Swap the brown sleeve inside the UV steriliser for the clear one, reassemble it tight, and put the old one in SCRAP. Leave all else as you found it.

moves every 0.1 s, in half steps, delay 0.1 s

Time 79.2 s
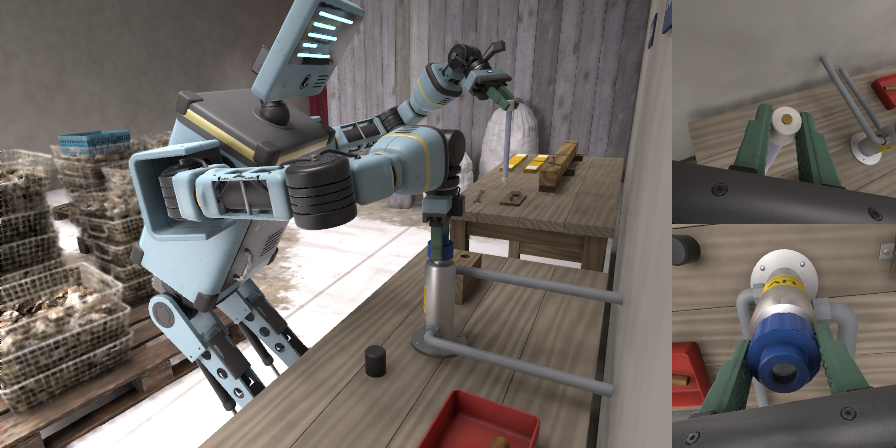C518 R548589464500600499567501574051e492539411 L609523543536557427410500456022e543540622

R500504500502614498500
R500504500504614497500
R500504500504614497500e495494495
R500504500504614497500
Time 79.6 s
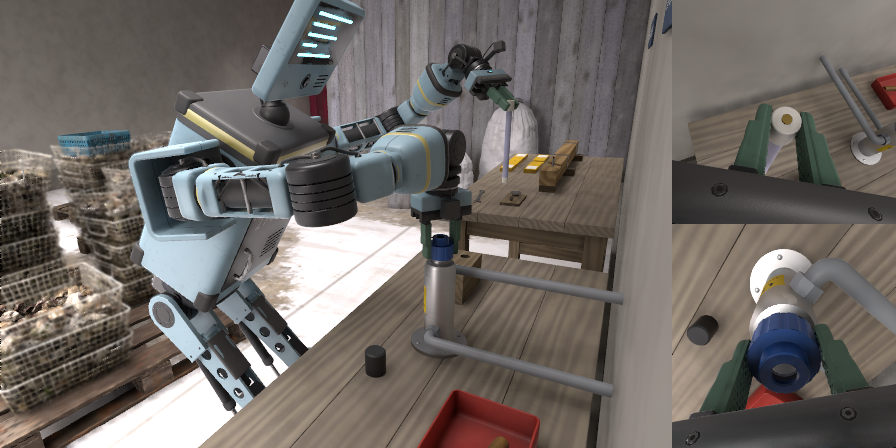C518 R548589464499600499599501510051e493538412 L609523543536557427410500456022e544541622

R500504500501614496500
R500504500501614496500
R500504500501614496500e495488497
R500504500501614496500
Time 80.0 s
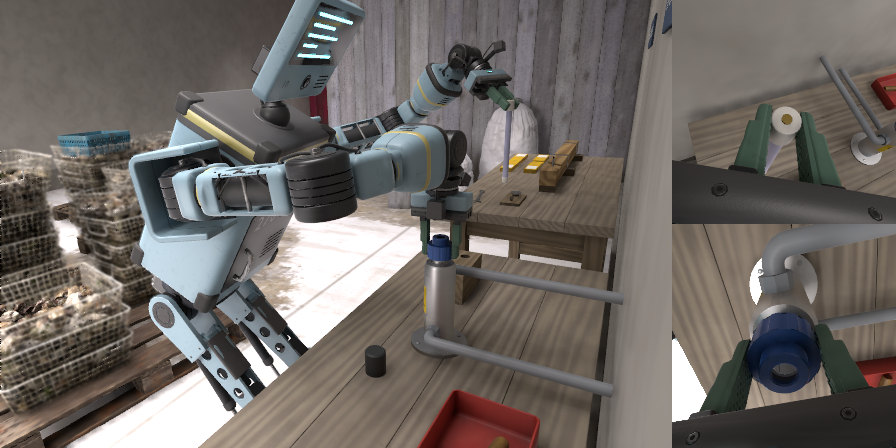C518 R548589464499600500567501426051e492536412 L609523543536557427410500456022e544540622

R500504500499614496500
R498504500499614496500
R498504500500614498500
R498504500500614498500e500490500
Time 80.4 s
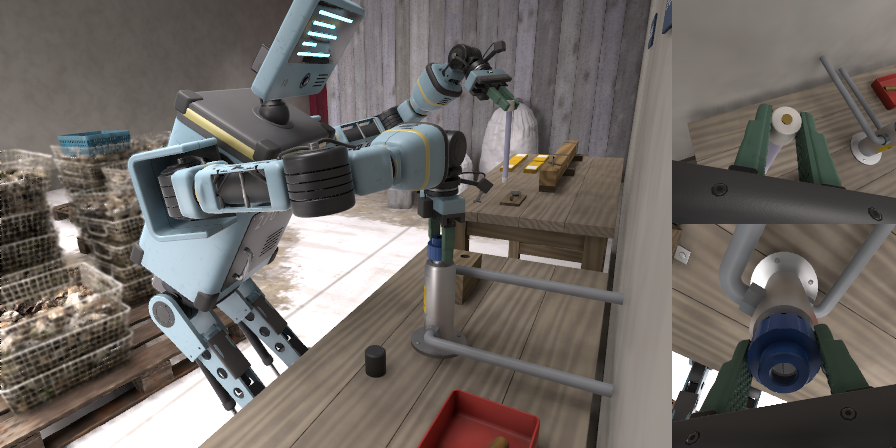C518 R548590464500600501489501401051e492535411 L609523543536557427410500456022e543540622

R498504500500612498500
R498504500500612500500
R498504500500614500500e496486501
R498504500502614500500
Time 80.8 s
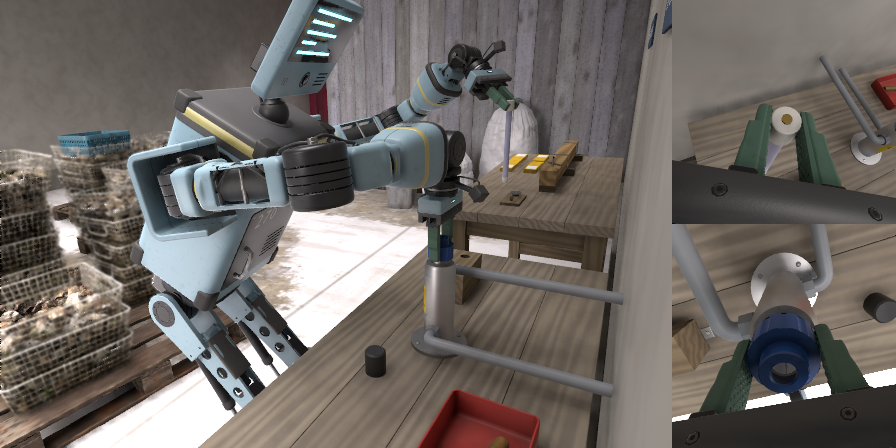C518 R548590464500600500420500441051e492532412 L609523543536557427410500456022e543540622

R498504502502614500500
R498504502502614498500
R500504502502604498500
R500504502502566498500
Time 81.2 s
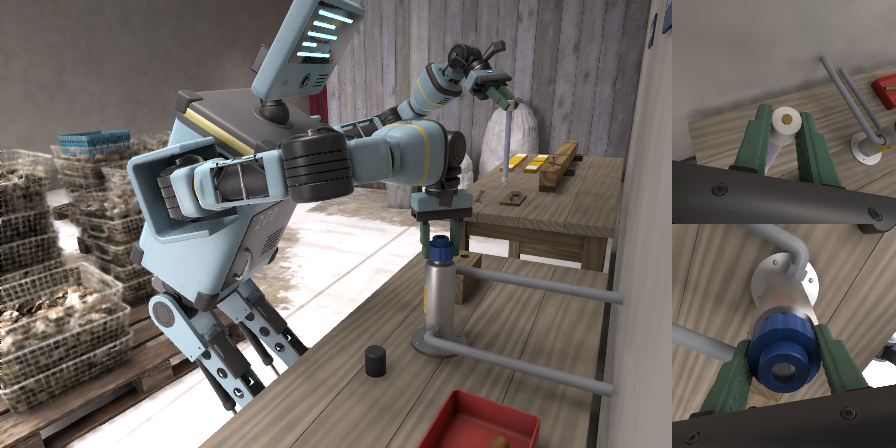C518 R548590464499600499401499513051e492530412 L609523543536557427410500456022e543540622

R500504502502526498500
hold
hold
R500504502502500498515
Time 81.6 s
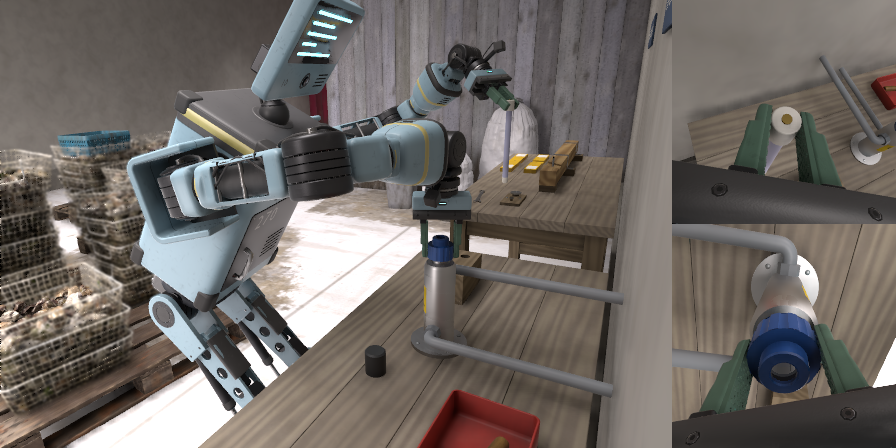C518 R548590464499600500402499519051e492530412 L609523543536557427410500456022e543540622

hold
hold
hold
R500498500500492500500
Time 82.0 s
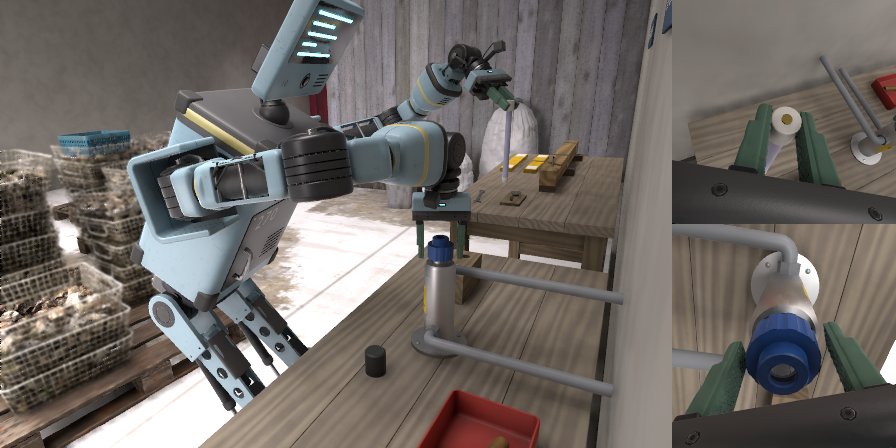C518 R548590464500600500402500518066e491530412 L609523543536557427410500456022e543540622

R500498500500454500500e500500500
R500500500498412500500
R500500500498392500500
R500500500500388500500
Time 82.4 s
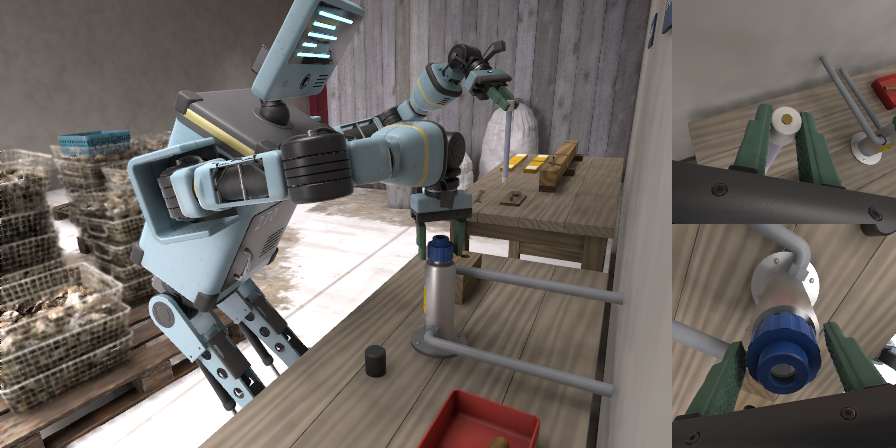C518 R548590464500600500406500466066e492532412 L609523543536557427410500456022e543540622

R500500500500388500500
R500498500498388500500e500506498
R500500500498388500500
R500500500498388500500
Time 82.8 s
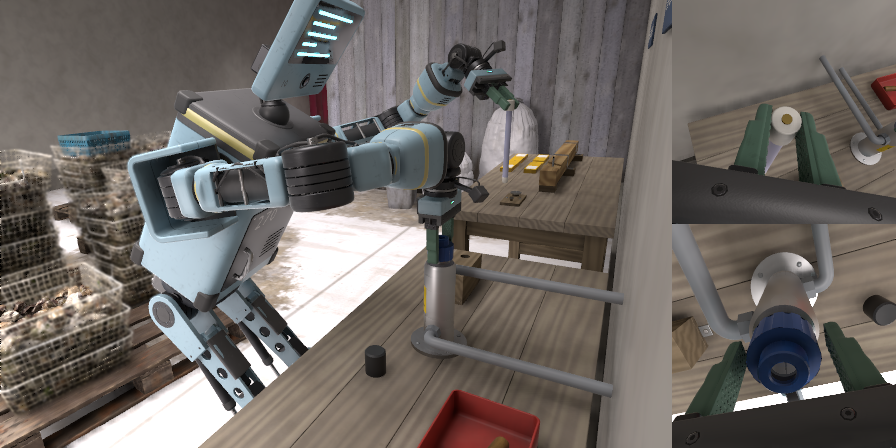C518 R548590464500600500462500407066e492534411 L609523543537557427410500456022e543540622

R500500500498388500500
R500500500498388500500
R500500500498388502500
R500500500498386502500e500500500
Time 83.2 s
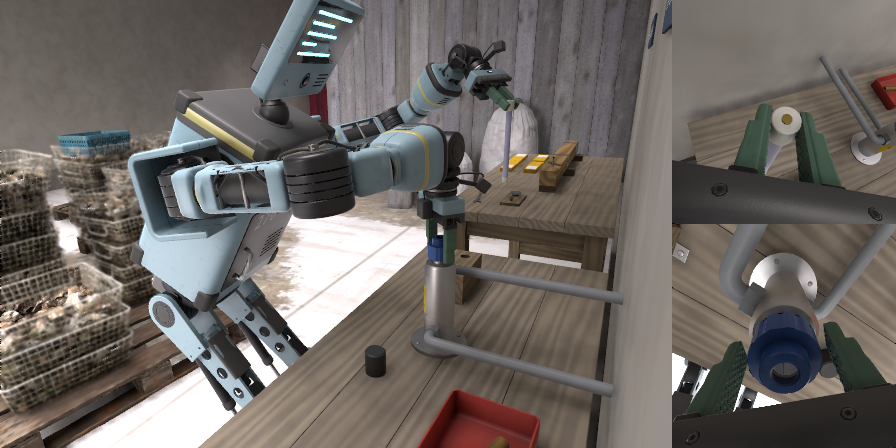C518 R548590464500600500543500410066e492536411 L609523543536557427410500456022e543540622

R500500500500386500500
R500500500500388500500
R500498500498388500500
R500500500498388500500
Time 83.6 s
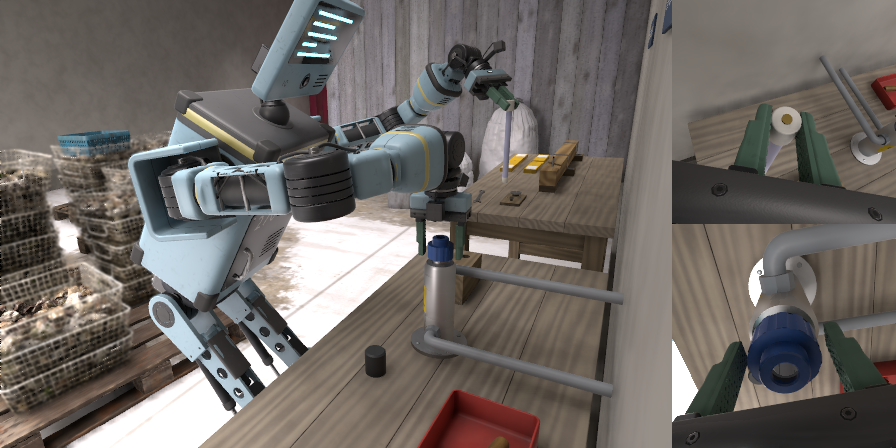C518 R548590464500600500596500472066e492537411 L609523543536557427410500456022e543540622

R500500500498388502500
R500500500498388502500
R500500500500388500500
R500500500500388500500
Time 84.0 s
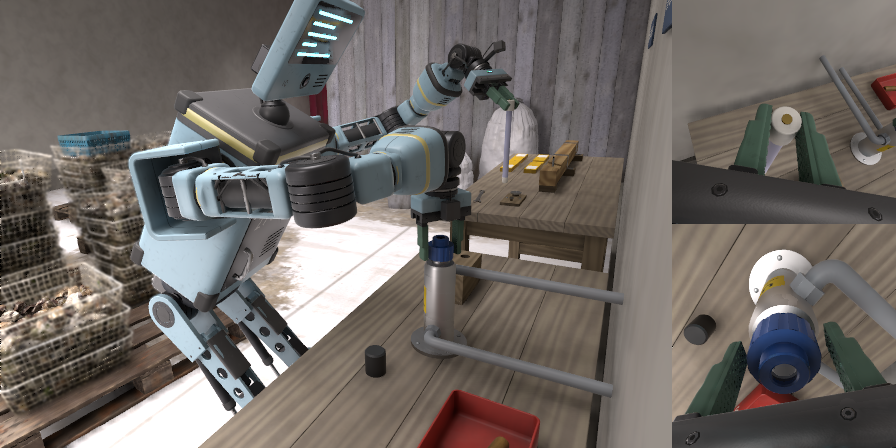C518 R548590464500600500585500552066e492539411 L609523543536557427410500456022e543540622

R500500500498388500500e500500500
R500500500498388500500
R500498500498386500500
R500500500498396502500
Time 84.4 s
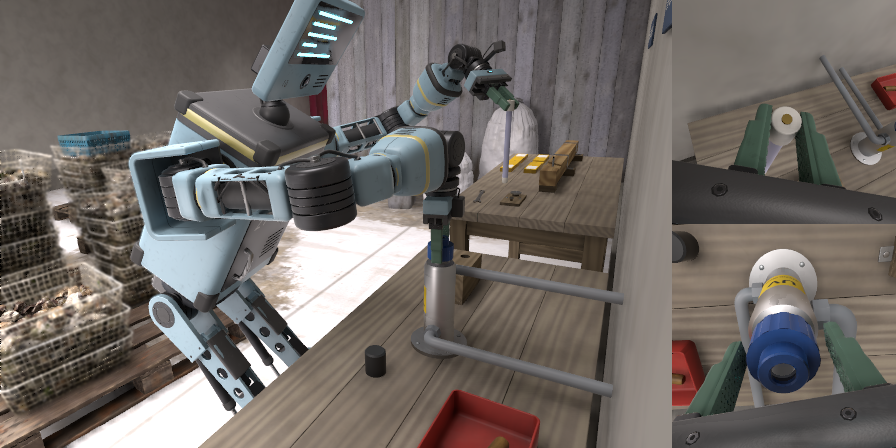C518 R548590464500600500519500598066e492540411 L609523543536557427410500456022e543540622

R500500500498434502500
R500500500500476500500
hold
R500500500500500500460
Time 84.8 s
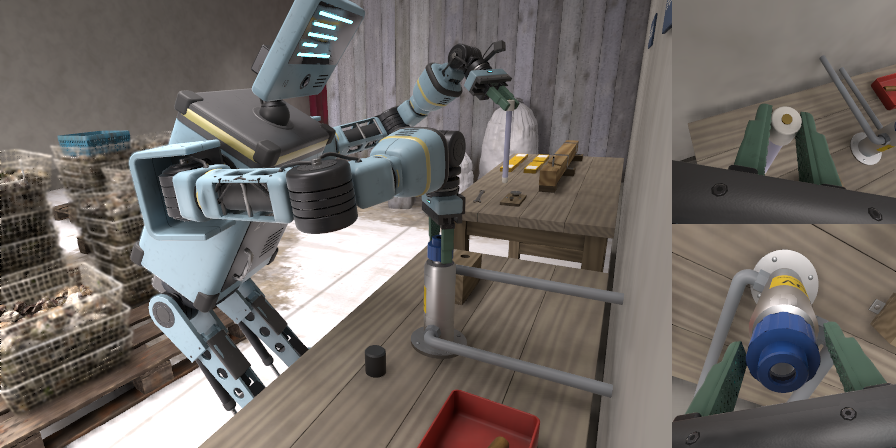C518 R548590464500600500489500599063e493541411 L609523543536557427410500456022e543540622

R500500500500500500460
R500500500500500500460
R500500500500502500490
R500500500500502500490
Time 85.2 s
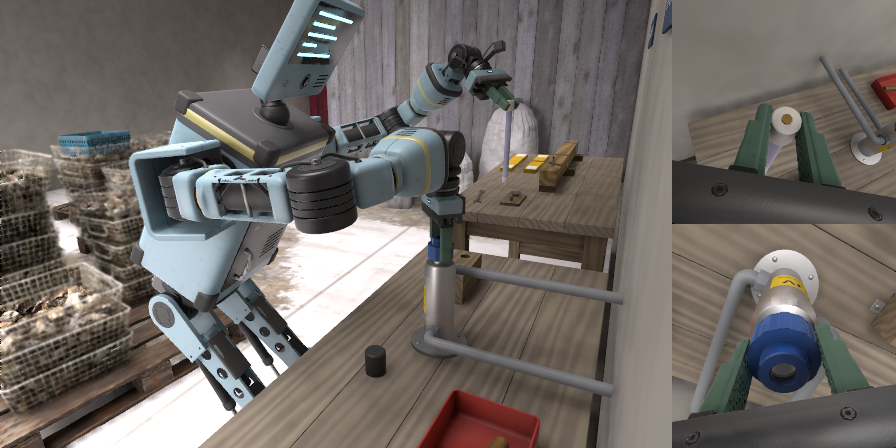C518 R548590464500600500489500599051e493541411 L609523543536557427410500456022e543540622

R500500500500500500490
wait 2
R500500500500508500500
R500500500500546500500
R500500500502588500500e498492498
